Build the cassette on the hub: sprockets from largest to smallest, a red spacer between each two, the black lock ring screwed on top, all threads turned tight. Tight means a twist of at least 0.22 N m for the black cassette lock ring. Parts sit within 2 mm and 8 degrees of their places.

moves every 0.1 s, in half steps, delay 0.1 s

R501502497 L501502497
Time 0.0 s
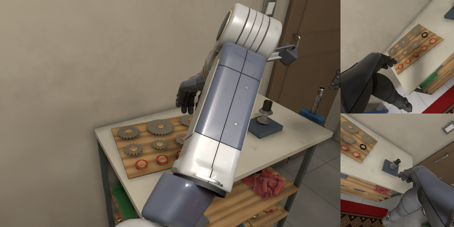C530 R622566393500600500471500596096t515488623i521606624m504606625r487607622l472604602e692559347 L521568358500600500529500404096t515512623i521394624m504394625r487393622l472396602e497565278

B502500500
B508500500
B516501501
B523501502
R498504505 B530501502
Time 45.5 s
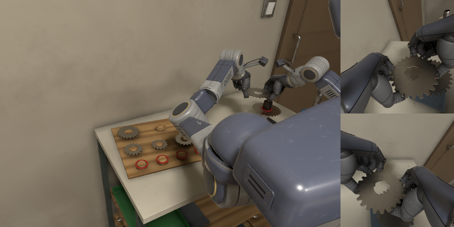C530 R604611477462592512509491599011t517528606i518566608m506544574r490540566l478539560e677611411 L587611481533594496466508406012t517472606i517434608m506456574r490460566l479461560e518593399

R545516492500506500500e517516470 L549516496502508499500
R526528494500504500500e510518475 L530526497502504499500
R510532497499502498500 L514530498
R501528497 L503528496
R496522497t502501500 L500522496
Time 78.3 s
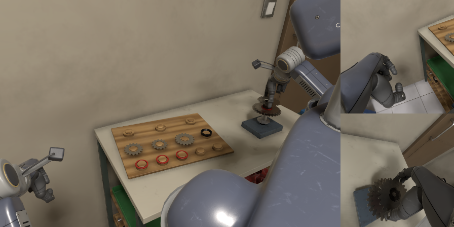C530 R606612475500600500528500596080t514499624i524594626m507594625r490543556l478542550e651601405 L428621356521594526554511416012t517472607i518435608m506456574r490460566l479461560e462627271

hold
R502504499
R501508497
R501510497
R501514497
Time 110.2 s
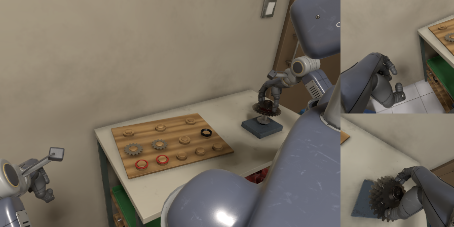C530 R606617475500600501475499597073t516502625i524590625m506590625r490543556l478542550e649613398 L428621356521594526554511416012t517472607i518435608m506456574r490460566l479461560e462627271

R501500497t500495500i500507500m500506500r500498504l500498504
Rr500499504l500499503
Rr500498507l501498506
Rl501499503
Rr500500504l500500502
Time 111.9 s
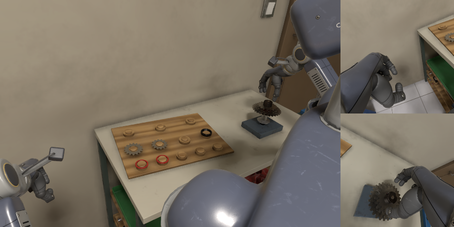C530 R602604472500600501475499597060t515508625i524583625m506583625r490541566l478540559e651604403 L428621356521594526554511416012t517472607i518435608m506456574r490460566l479461560e462627271

R416508449500492500500t500503500m500499500e482500522
R411516447500492500500
R411520447500492500500t501500500i500499500m500499500
R411524447498492501500t500505500i500497500m500497500r500500499l501500499
R411526447498492501500t500502500i500499500m500499500l501500500e466500536
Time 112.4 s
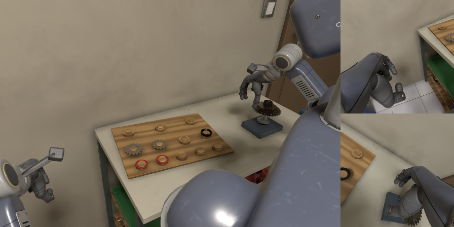C530 R578607459500600501468499595055t515511625i524581625m506581625r490541566l478540559e645605410 L428621356521594526554511416012t517472607i518435608m506456574r490460566l479461560e462627271

R412526447500492500500t500507500i500497500m500497500r500500498l501500499
R412524447501492502500t500499500i500502500m500502500r500499500l500499501e459480540
R411524447501492502500e460470541
R412526447500490500500i500502500r500500501l500500501e444478545
R412526447500492500500e427488546
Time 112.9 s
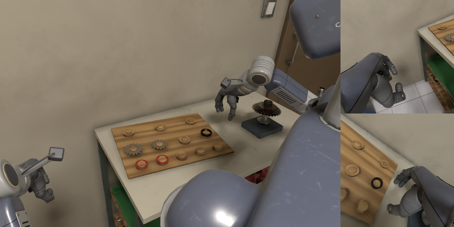C530 R553614445500600501461499592052t515514625i524581625m506581625r490540566l479539560e634602420 L428620356521594526554511416012t517472607i518435608m506456574r490460566l479461560e462627271

R411526447500492500500e421492544
R411524447499492503500e413494537
R413524448499492503500e407496529
R413526448500490500500e405496523
R413526448500492500500e401496516
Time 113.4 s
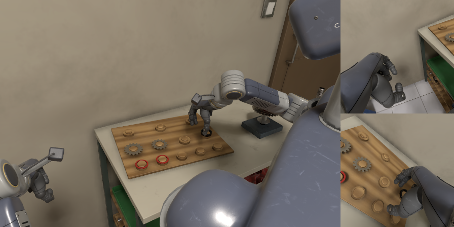C530 R528621430500600501453499589053t515513625i524581625m506581625r490540566l479539560e611600431 L428621356521594526554511416012t517472607i518435608m506456574r490460566l479461560e462627271

R412526447501492502500e402498509
R413526448501492502500e405500501
R419526452501492502500e410502492
R430530456e424502490
R451538468
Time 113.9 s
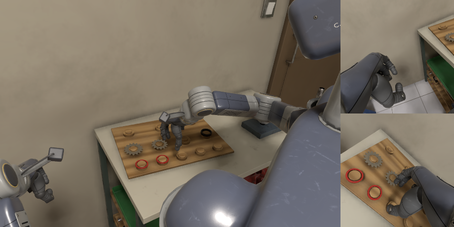C530 R504628417500600501447499585053t515513625i524581625m506581625r490540566l479539560e585600433 L428621356521594526554511416012t517472607i518435608m506456574r490460566l479461560e462627271

R472542483500498500500
R490536494
R499524498
hold
hold
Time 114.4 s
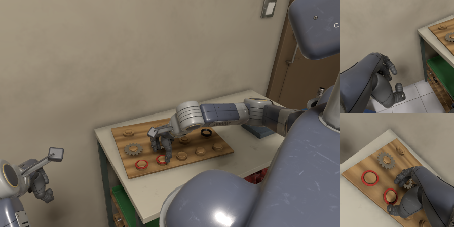C530 R498636413500600501446499584053t515513625i524581625m506581625r490540566l479539560e578603430 L428621356521594526554511416012t517472607i518435608m506456574r490460566l479461560e462627271

hold
R503502501
hold
R504508500
R504514500
R504518500
R502520499
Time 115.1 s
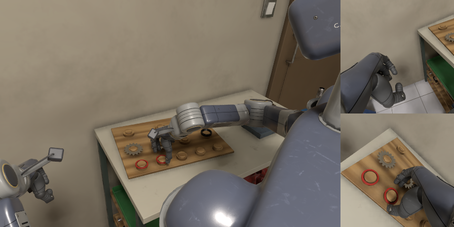C530 R498638413500600501446498584053t515513625i524581625m506581625r490540566l479539560e578604430 L428621356521594526554511416012t517472607i518435608m506456574r490460566l479461560e462627271

R502518499
R502512499
R503508501
hold
hold
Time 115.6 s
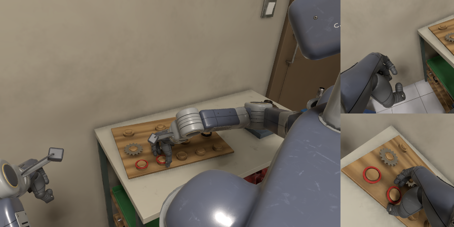C530 R498642413500600501446499584053t515513625i524581625m506581625r490540566l479539560e579606429 L428621356521594526554511416012t517472607i518435608m506456574r490460566l479461560e462627271

hold
hold
hold
R504500498
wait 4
Rt500504500i500496500m500496500
Rt500505500i500495500m500495500
Rt500506500i500495500m500495500
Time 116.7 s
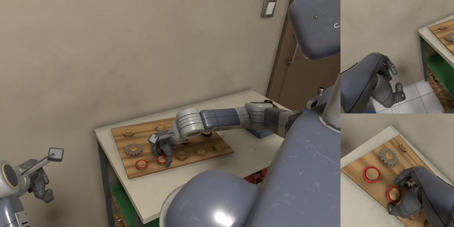C530 R498642413500600501446499584052t515513625i524580625m506580625r490540566l479539560e579606429 L428621356521594526554511416012t517472607i518435608m506456574r490460566l479461560e462627271

Rt500505500i500495500m500495500
Rt500504500i500496500m500496500
Rt500504499l500500499
Rt501509498i499496499m500497499r500500497l500500497
Rt501513497i499494499m500495498
